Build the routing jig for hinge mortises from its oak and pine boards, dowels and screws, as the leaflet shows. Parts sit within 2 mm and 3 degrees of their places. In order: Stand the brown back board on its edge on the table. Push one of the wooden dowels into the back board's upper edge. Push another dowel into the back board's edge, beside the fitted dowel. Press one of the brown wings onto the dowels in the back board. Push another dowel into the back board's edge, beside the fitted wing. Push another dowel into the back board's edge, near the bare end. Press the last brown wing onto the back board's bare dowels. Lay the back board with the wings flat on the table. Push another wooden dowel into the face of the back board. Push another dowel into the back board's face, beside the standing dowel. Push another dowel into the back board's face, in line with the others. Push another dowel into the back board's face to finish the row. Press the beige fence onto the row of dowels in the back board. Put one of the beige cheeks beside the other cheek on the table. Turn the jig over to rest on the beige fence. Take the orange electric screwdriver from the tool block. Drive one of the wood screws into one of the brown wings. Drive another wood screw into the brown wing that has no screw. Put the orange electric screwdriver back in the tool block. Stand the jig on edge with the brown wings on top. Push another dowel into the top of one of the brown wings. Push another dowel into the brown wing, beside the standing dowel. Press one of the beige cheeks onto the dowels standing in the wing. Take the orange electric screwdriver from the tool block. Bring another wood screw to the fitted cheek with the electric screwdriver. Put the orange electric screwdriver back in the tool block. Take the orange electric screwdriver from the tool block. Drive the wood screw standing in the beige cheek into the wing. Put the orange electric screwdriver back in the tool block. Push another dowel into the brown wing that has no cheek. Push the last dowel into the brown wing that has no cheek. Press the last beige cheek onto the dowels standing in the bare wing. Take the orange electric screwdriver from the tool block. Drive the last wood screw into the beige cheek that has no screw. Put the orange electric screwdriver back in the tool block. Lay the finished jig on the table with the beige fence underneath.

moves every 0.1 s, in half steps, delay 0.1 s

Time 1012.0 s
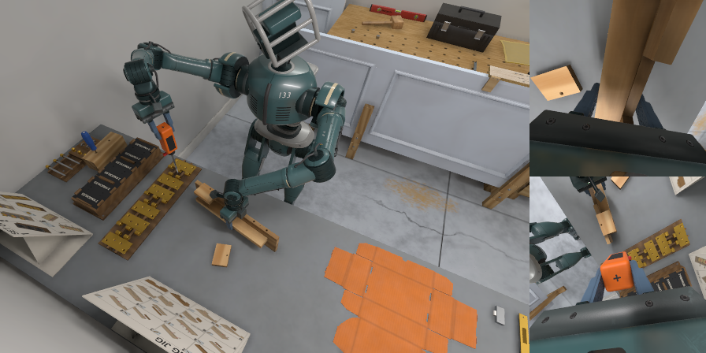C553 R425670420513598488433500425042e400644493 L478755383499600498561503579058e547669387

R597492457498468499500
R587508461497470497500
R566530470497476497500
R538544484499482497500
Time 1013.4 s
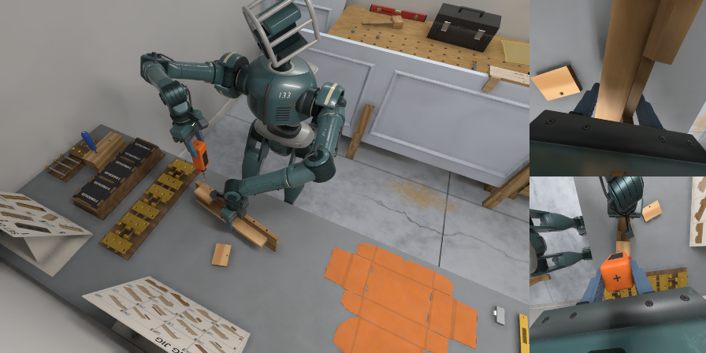C553 R451678409519598492461500408042e407645477 L478755383499600498561503579058e547669387

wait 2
R509506504
R519512506
R517514505
R508512501
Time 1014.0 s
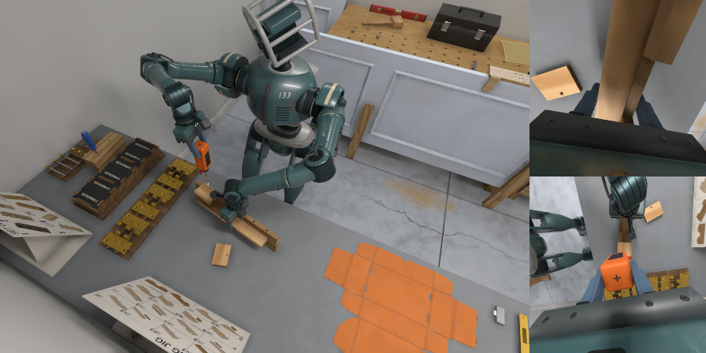C553 R453680410519598492461499408042e406645477 L478755383499600498561503579058e547669387

R503510499
R502508496
R501508498
R500512500
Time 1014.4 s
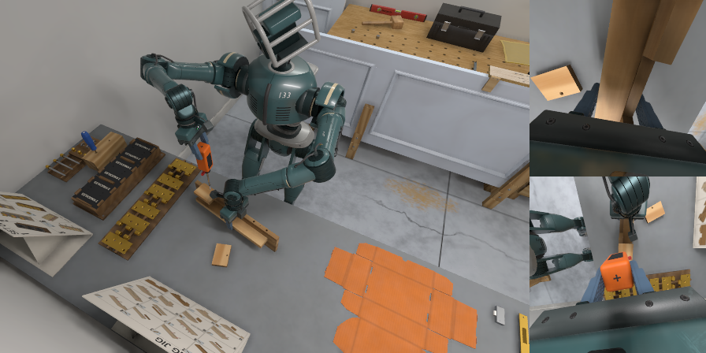C553 R454682410519598491461499408042e406646477 L478755383499600497561503579058e547669387

R500518500
R498522499
hold
hold
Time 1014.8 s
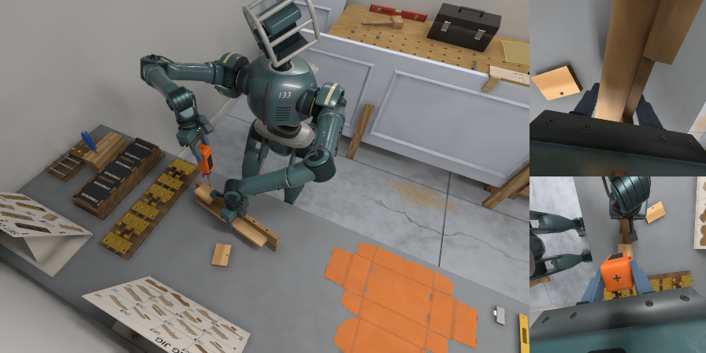C553 R454685410519598492461500408042e406647477 L478755383499600497561503579058e547669387

hold
hold
R500498500
R500502500
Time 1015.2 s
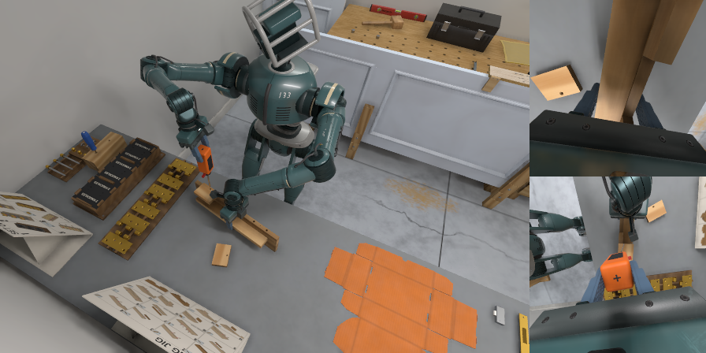C553 R454685410519598492461500408042e406647477 L478755383499600497561503579058e547669387

R500508500
R500512500
R500516500
R498514499
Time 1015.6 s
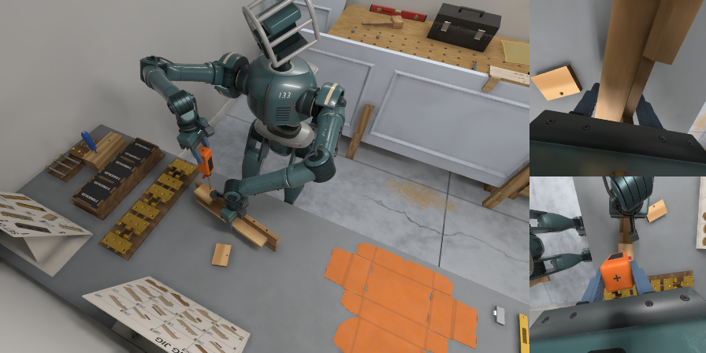C553 R454686410519598492461500408042e405648477 L478755383499600498561503579058e547669387

R498512499
R500506500
R500502500
R500500500
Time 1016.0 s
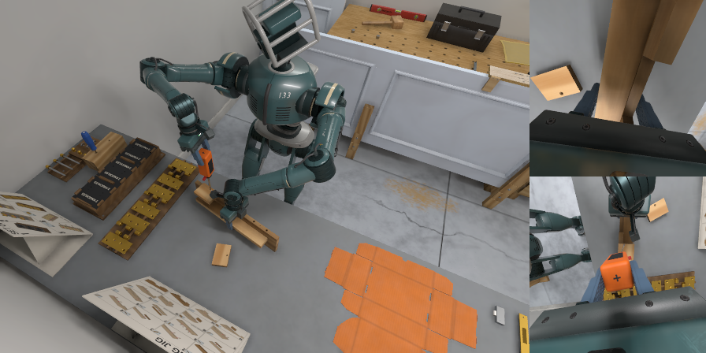C553 R454689410519598492461500408042e405649477 L478755383499600498561503579058e547669387

hold
R500502500
hold
hold
R501500498
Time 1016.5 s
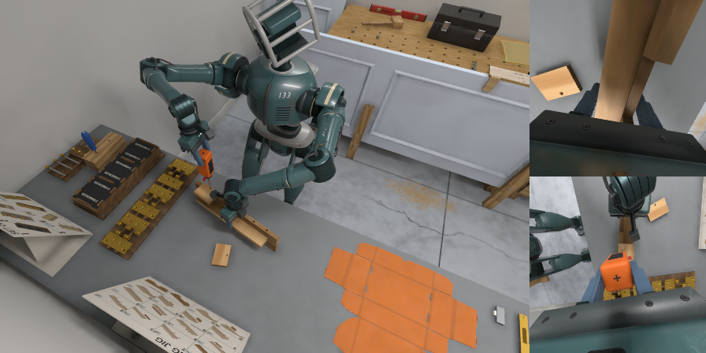C553 R454690410519598492461500408042e405649477 L478755383499600498561503579058e547669387

hold
R500502500
hold
R498500499
R498500499
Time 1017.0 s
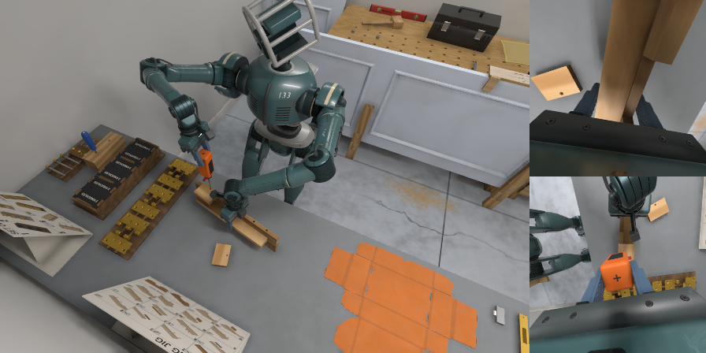C553 R454690410519598492461500408042e405650477 L478755383499600498561503579058e547669387

R500502500
hold
hold
R501502498
hold
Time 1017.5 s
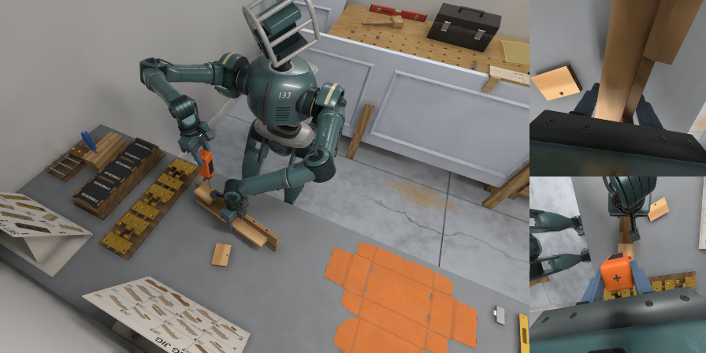C553 R454691410519598492461499408042e404650477 L478755383499600498561503579058e547669387

hold
R498504499
hold
R500506500
